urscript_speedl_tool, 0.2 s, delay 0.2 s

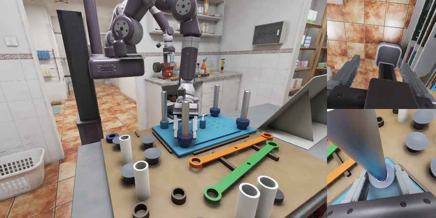R 71 272 491, -10 72 -69, -99 -1 13, 56. L 38 55 1196, 0 100 0, 43 0 -90, 94. Base. Camera 1192, -1 32 95, 100 2 0

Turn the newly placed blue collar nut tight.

speedl(in_tool([0.000, -0.001, 0.000, -0.10, 0.00, 0.09]), a=5) # right
rq_move(147) # right
speedl(in_tool([0.000, 0.000, 0.000, 0.00, 0.00, 0.00]), a=5) # left
rq_move(0) # left
set_base([0.000, 0.000, 0.00])
